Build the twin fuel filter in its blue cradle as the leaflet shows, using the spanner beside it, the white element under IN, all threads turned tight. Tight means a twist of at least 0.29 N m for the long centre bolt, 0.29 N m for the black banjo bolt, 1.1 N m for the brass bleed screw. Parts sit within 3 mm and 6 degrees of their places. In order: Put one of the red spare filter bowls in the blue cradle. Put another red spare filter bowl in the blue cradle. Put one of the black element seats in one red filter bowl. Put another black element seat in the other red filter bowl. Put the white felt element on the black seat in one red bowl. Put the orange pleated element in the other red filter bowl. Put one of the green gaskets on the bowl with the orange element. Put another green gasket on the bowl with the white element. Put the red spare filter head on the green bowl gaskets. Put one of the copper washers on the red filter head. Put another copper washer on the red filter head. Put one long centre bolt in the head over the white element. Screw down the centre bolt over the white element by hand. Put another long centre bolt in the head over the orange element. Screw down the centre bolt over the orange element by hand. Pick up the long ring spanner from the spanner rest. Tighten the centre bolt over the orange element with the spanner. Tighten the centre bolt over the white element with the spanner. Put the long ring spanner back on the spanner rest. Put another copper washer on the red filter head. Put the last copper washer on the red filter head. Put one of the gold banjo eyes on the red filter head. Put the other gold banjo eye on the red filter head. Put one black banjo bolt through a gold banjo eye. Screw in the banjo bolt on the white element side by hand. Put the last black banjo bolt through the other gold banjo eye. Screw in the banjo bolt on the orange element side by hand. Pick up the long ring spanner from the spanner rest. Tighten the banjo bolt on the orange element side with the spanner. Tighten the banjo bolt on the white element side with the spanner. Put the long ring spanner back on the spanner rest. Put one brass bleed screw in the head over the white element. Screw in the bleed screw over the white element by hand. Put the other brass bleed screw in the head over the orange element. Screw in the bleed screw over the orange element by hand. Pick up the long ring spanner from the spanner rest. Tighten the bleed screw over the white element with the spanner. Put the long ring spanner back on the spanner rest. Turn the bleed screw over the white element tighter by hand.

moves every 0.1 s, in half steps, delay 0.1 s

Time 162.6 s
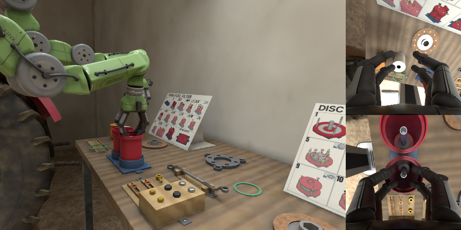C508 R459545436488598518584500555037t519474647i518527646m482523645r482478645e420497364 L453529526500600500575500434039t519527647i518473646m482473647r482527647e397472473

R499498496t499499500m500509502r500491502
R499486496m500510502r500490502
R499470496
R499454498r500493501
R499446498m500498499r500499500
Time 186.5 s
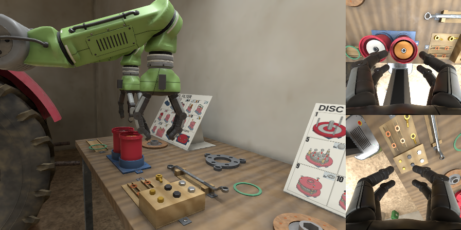C508 R490529366500600500599500516039t518473647i518527646m482528646r482472646e416483350 L459530436500600500555500416066t518541646i518459647m482459646r482541647e382469429

hold
Lt500505501i500495501m500495501r500505501
Lt500515503i500484503m500484503r500516503
Lt500526501i500474501m500474501r500526501
Lt500525500i500472499m500473499r500527499
Lm500481497r500519497
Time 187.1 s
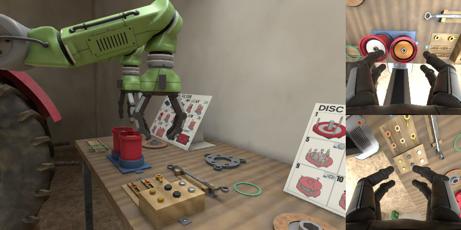C508 R490529366500600500599500516039t518473647i518527646m482528646r482472646e416483350 L459530436500600500555500416105t518561649i518440649m482440649r482560649e382469429

Lt500510498m500490498
Li500497499
hold
L495498504t500498500i500502500m500503500r500498500
L485500514t500495501i500505502m500506502r500495502
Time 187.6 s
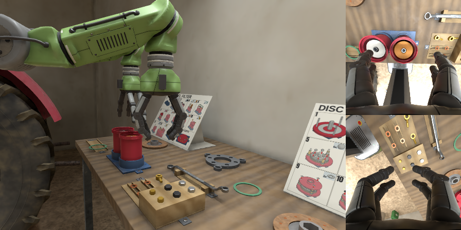C508 R490529367500600500599500516039t518473647i518527646m482528646r482472646e416483350 L459530436500600500555500416126t518575647i518426647m482426646r482573647e382469429

L475504524t500497500i500502500m500502500r500498500
Re503498500 L467506530i500501500m500502500r500498500e478518511
L467504532t500497501i500506502m500507502r500493502e478516511
L466504531t500496499i500502499m500503499r500497499e478512511
L467504530t500496500i500502499m500503499r500497499e480508510
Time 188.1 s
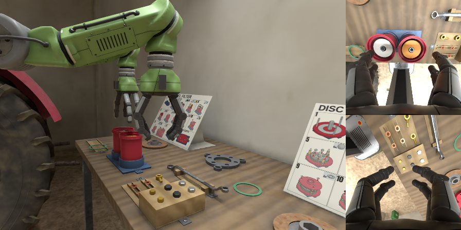C508 R490529367500600500599500516039t518473647i518527646m482528646r482472646e416483350 L453531443500600500555500416123t518570647i518431648m482433648r482568648e375473432

L469506528t500497499i500500498m500501498e480510510
L468504531t500497500i500502499m500503499r500497499e480510510
L468506531t500497500i500504500m500504500r500496500e480510510
L468504531t500497500i500505500m500505500r500495500e480508507
L467504530t500497500i500504500m500504500r500496500e480508507
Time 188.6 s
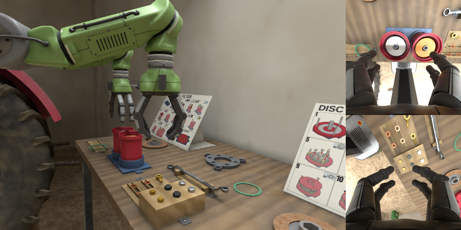C508 R490529367500600500599500516039t518473647i518527646m482528646r482472646e416483350 L445533451500600500555500416113t518564647i518435647m482437646r482563647e369476434

L467504530t500497500i500504500m500505500r500495500e480508507
L469506528t500497500i500504500m500504500r500495500e482508506
L470506530t500495500i500504500m500506500r500495500e483506508
L468504531t500497500i500504500r500496500e483506508
L468504531t500495500i500504500m500506500r500495500e482508506
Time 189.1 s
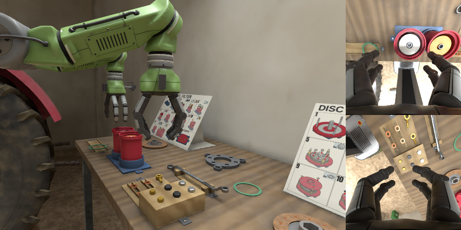C508 R490529367500600500599500516039t518473647i518527646m482528646r482472646e416483350 L437534458500600500555500416101t518558647i518441647m482444646r482556646e363478435

L469504528t500498500i500504500r500496500e482508506
L467506530t500495500i500505500m500505500r500495500e484506505
L467506530t500497500i500505500r500496500e484506505
L469504528t500494500i500505500m500505500r500495500e485506506
L470504530t500497500i500505500r500496500e486506505
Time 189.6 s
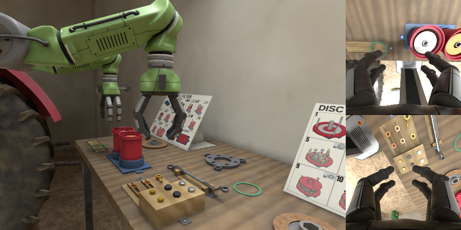C508 R490529367500600500599500516039t518473647i518527646m482528646r482472646e416483350 L429536466500600500555500416089t518553647i518448647m482451646r482550646e358479437

Re503498500 L468504531t500495500i500505500m500505500r500495500e486508505
L467504530t500498500i500505500r500496500
L469504528t500495500i500505500m500505496r500495497
L469506528t500497500i500505498r500496496
L470506530t500494497i500505496m500505493r500495493
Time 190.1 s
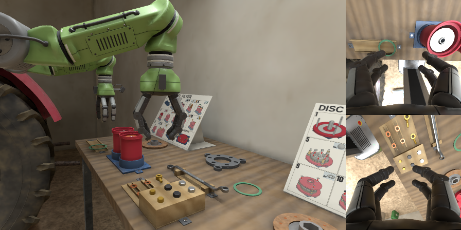C508 R490529367500600500599500516039t518473647i518527646m482528646r482472646e416483350 L422537474500600500555500416076t518547647i518455647m482458645r482543645e354481438

L469506528t500493494i500506494
L469506528t500495494i500505493m500505493r500495493
L469506528t500495493i500504493
L470510527t500496494i500504493m500504494r500495494
L472512526i500504494
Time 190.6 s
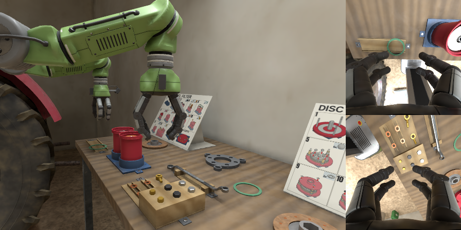C508 R490529367500600500599500516039t518473647i518527646m482528646r482472646e416483350 L414539482500600500555500416058t518538639i518464638m482465636r482536636e350483439

L474514525t500498496i500504494m500504495r500496495
L475516524t500498496i500504496m500503497
L475520524t500497495i500504498m500505498r500496498
L478522521t500496496i500504499
L480524520t500496498i500505500m500505500r500495500
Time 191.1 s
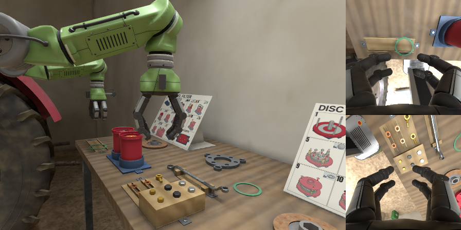C508 R490529367500600500599500516039t518473647i518527646m482528646r482472646e416483350 L408544489500600500555500416048t518533632i518470631m482470630r482530631e348485440

L480530517t500496500
L481534514t500497500i500505500m500505500r500495500
L484538512t500496500r500496500
L486542511t500495500i500505500m500505500r500495500
L489548508t500495500i500504500m500504500r500496500
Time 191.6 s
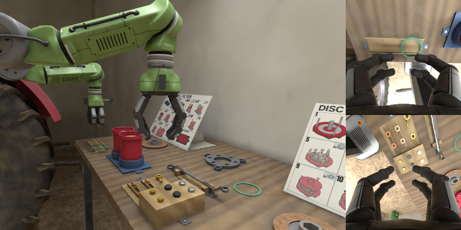C508 R490529367500600500599500516039t518473647i518527646m482528646r482472646e416483350 L404553493499600500555500416036t518528631i518476631m482476630r482524631e347488441

L492554506t500496500i500505500m500505500r500495500
L495560504t500496500i500504500m500504500r500496500
L496560501t500496500
L496540498t500496500
Lt500501500
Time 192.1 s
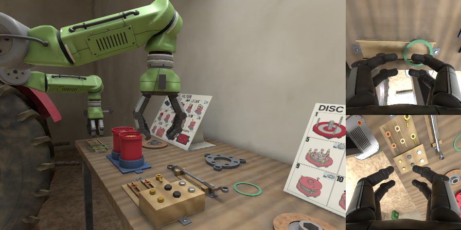C508 R490529367500600500599500516039t518473647i518527646m482528646r482472646e416483350 L402568494499600499555500416023t518521631i518482631m482482630r482518630e348492442

Lt500499498i500505498m500505498r500495498
Lt500498500i500501500m500500501r500499500
Lt500497499i500502499m500502499r500498499
Lt500498501i500498501m500498501r500502501
L503512498
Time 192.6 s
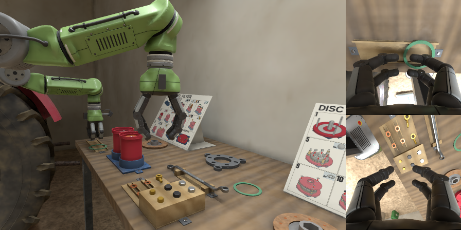C508 R490529367500600500599500516039t518473647i518527646m482528646r482472646e416483350 L402568494500600500555500416018t518518630i518484630m482484630r482516630e348493441

L510532493
L510540493
L504534495
L500522497
hold
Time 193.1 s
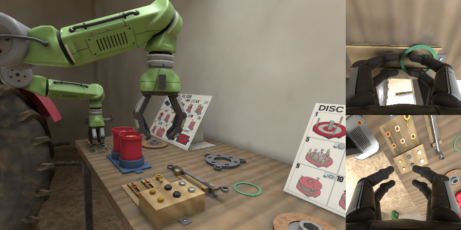C508 R490529367500600500599500516039t518473647i518527646m482528646r482472646e416483350 L404576493499600500555500416019t518518631i518482631m482482630r482517630e350494442

hold
Lt500497500i500503500m500502500r500498500
Lt500495500i500505500m500505500r500495500
Lt500495500i500505500
Lt500496500i500505500m500505500r500495500
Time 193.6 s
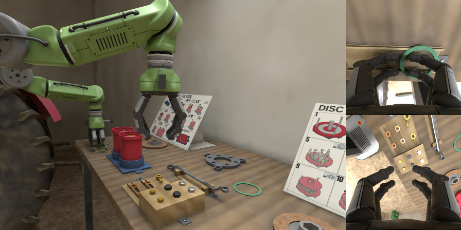C508 R490529367500600500599500516039t518473647i518527646m482528646r482472646e416483350 L404577493500600500555500416013t518514631i518485631m482485630r482515630e350494442

Lt500497500i500505500m500505500r500495500
Lt500497500i500505500m500505500r500495500
Lt500501500i500501500m500501500r500499500
Lt500499498i500503497m500503497r500497497
Lt500498497i500505496m500505496r500495496
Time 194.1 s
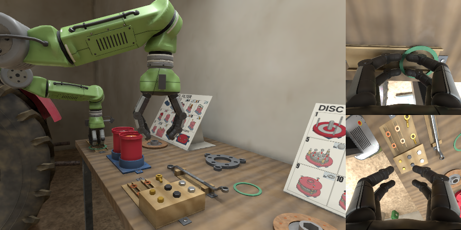C508 R490529367500600500599500516039t518473647i518527646m482528646r482472646e416483350 L404577493500600500555500416007t518512631i518489631m482488631r482512631e350494442

hold
Lm500505498
L497492500i500504498
L497486500
L499480498
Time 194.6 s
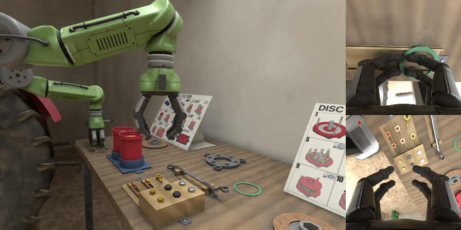C508 R490529367500600500599500516039t518473647i518527646m482528646r482472646e416483350 L404576493500600500555500416006t518512630i518490630m482488630r482512630e349494442

L500474500
L500462500
L497454500
L499466498
hold
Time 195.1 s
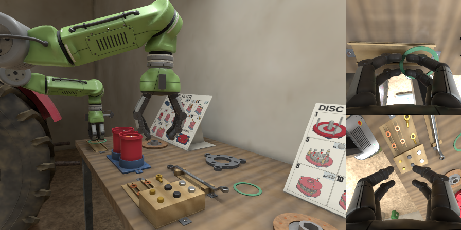C508 R490529367500600500599500516039t518473647i518527646m482528646r482472646e416483350 L404567493500600500555500416006t518512630i518490630m482488630r482512630e348492441

hold
hold
hold
L504458495e499494496
L510418487e500484493
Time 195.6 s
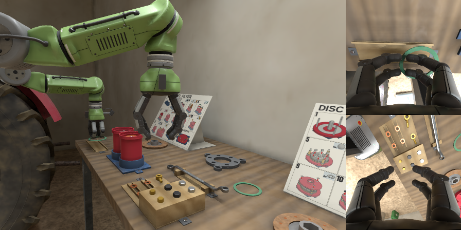C508 R490529367500600500599500516039t518473647i518527646m482528646r482472646e416483350 L405564493500600500555500416006t518512630i518490630m482488630r482512630e348491441

Re503506500 L526408471
L539422456501500502500
L555436444502500503500
L565450437
L569464431501500502500t500498500m500506497
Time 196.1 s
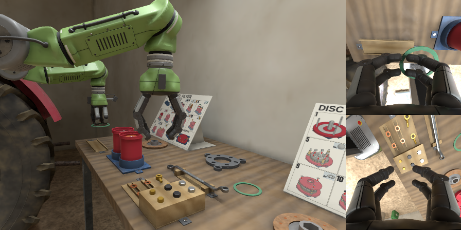C508 R490529367500600500599500516039t518473647i518527646m482528646r482472646e417483350 L414546483499600502555502416006t518512630i518490630m482488630r482512630e352485438

L569474429501500502500
L569476429501500502500
L569476429501500502500
L570476430501500502500
L570478430503500500500
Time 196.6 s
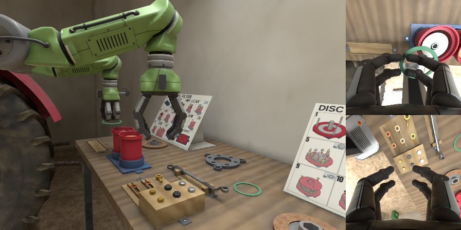C508 R490529367500600500599500516039t518473647i518527646m482528646r482472646e417483350 L433539464497600504555506417006t518512631i518490630m482488630r482512630e364479436

L567482433e556484485
Re503500500 L563488433502500499500e555486484
L557500440501500502500
L552512446
L537532462
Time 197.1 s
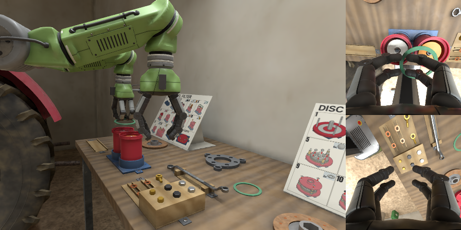C508 R490529367500600500599500516039t518473647i518527646m482528646r482472646e416483350 L452538446494600507555509417006t518512631i518490630m482488630r482512630e379474431

L520544477500500497500
L506532491
L499512498
hold
hold
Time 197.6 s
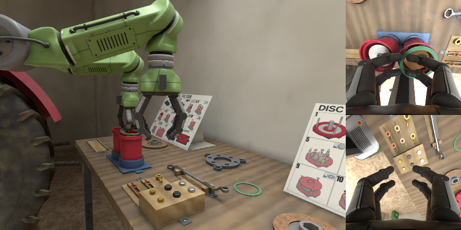C508 R490529367500600500599500516039t518473647i518527646m482528646r482472646e416483350 L455544443495600507555509417006t518512631i518490630m482488630r482512630e381476430

hold
hold
L496502501499500498500
L494506502496500498500
L495508504495500496500
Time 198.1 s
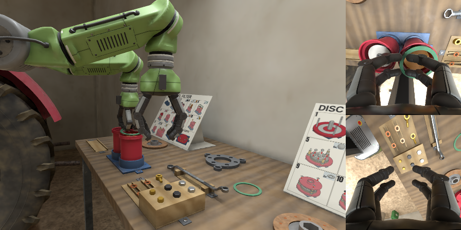C508 R490529366500600500599500516039t518473647i518527646m482528646r482472646e416483350 L455545443496600505555507417006t518512631i518490630m482488630r482512630e381476430

L495510504495500496500
L496508501
L497506500
L499502498
hold
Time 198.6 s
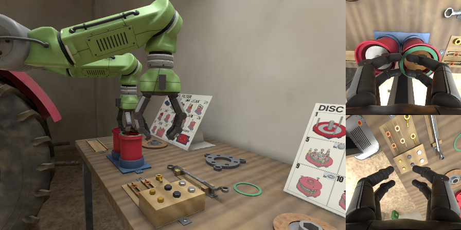C508 R490529367500600500599500516039t518473647i518527646m482528646r482472646e416483350 L455547443497600504555505417006t518512631i518490630m482488630r482512630e380477431

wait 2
Li500502499m500504498r500496498
Lt500499499i500501499m500502499r500499499
Lt500501500i500499500m500499500r500501500
Lt500502500i500498500r500502500
Lt500503500i500498500m500497500r500502500
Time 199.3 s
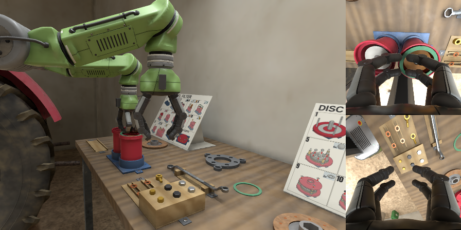C508 R490529367500600500599500516039t518473647i518527646m482528646r482472646e416483350 L455547443497600504555504417008t518513631i518489630m482488630r482512630e380477431

Lt500503500i500497500m500497500r500503500
Li500496500
hold
L497496500m500499500
L497482500
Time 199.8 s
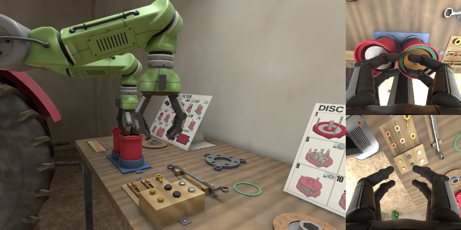C508 R490529367500600500599500516039t518473647i518527646m482528646r482472646e416483350 L455547443497600504555504417015t518516631i518485631m482485630r482515630e380477431

L496468501
L496452501
L497446500
L497462500
hold
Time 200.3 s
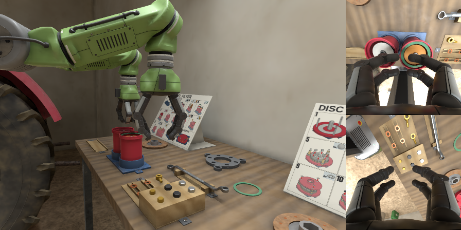C508 R490529366500600500599500516039t518473647i518527646m482528646r482472646e416483350 L455537443498600504555504417016t518516631i518485631m482485630r482515630e379473431

hold
hold
B500498500
B503494500
B507487500
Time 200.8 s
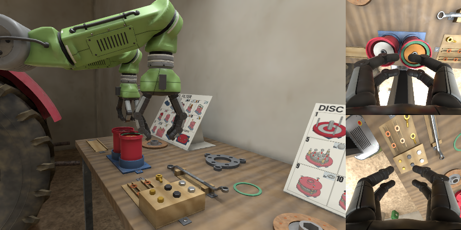C508 R490529366500600500599500516039t518473647i518527646m482528646r482472646e417483349 L455536442498600503555504417016t518516631i518485631m482485630r482515630e380473430

B511479500
B515472500
B519466500
B522460500
B525454500
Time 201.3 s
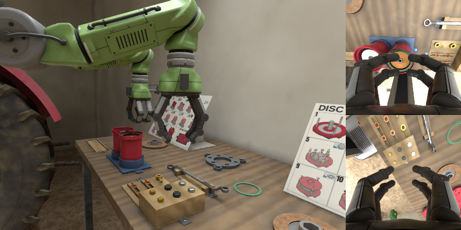C508 R509529357500600500599500516039t518473647i518527646m482528646r482472646e433483341 L473537433497600503555504417016t518516631i518485631m482485630r482515630e396473422

B527450500
B530446501
B531443501
B532440500
B533438500
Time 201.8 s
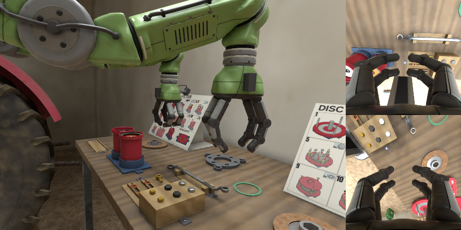C508 R535529343500600500599500516039t518473647i518527646m482528646r482472646e462483325 L500537419497600504555504417016t518516631i518485631m482485630r482515630e424473407

B534437500
B534438500
B533439500
B532441500
B531443500
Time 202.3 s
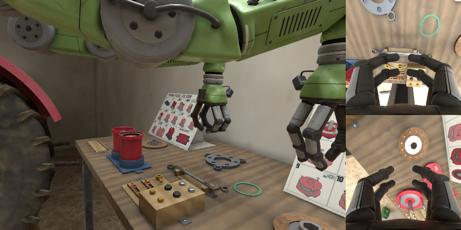C508 R568529325500600500599500516039t518473647i518527646m482528646r482472646e494483308 L532537401497600504555505417016t518516631i518485631m482485630r482515630e457473389

B529447500
B527451501
B524456501
B521462500
B517468500
